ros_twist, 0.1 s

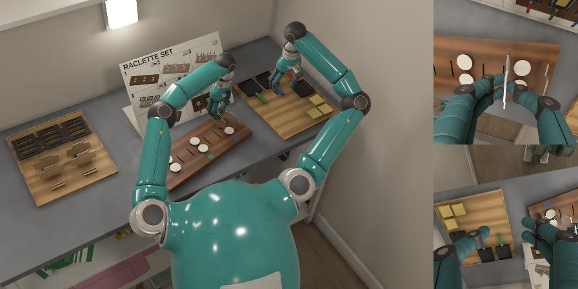R 468 -334 254, 1 0 -100, -14 99 0, 46, tips 0 -32 145, 12 31 146, -12 31 147. L 519 -107 119, -5 9 -100, 47 -88 -10, 0, tips 0 7 145, 12 -6 146, -12 -7 146. Base. Camera -674 304 1431, 61 -21 -76, -28 -96 4

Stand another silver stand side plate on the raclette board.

right_twist: {linear: {x: 0.000, y: 0.000, z: 0.000}, angular: {x: 0.00, y: 0.00, z: 0.00}}
right_gripper: {position: 0.047}
right_thumb: {thumb_x: 0.000, thumb_y: 0.000, thumb_z: 0.000}
right_index: {index_x: 0.000, index_y: 0.000, index_z: 0.000}
right_middle: {middle_x: 0.000, middle_y: 0.000, middle_z: 0.000}
left_twist: {linear: {x: -0.004, y: 0.001, z: -0.021}, angular: {x: 0.00, y: 0.00, z: 0.00}}
left_gripper: {position: 0.000}
left_thumb: {thumb_x: 0.000, thumb_y: 0.000, thumb_z: 0.000}
left_index: {index_x: 0.000, index_y: 0.000, index_z: 0.000}
left_middle: {middle_x: 0.000, middle_y: 0.000, middle_z: 0.000}
cmd_vel: {linear: {x: 0.000, y: 0.000}, angular: {z: 0.00}}
